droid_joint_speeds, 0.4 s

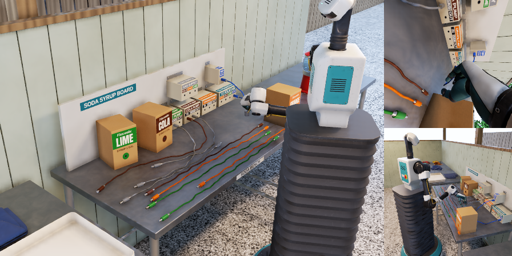R joints -13 18 112 -36 -87 23, 296 -458 121, -35 -57 -74, 84 -55 2, 10, tips 15 29 124, 15 65 125, 6 43 74, -10 40 66, -21 39 60. Torso joints 433. Base. Camera 307 1679 1053, 13 -89 -44, -99 -15 1

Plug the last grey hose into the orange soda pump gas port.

[0.02, -0.03, 0.00, -0.03, 0.00, -0.03, 0.89, 0.000, 0.000, 0.000, 0.000, 0.000, 0.000, 0.000, 0.000, 0.000, 0.000, 0.000, 0.000, 0.000, 0.000, 0.000, 0.000, 0.019, 0.028, 0.010]
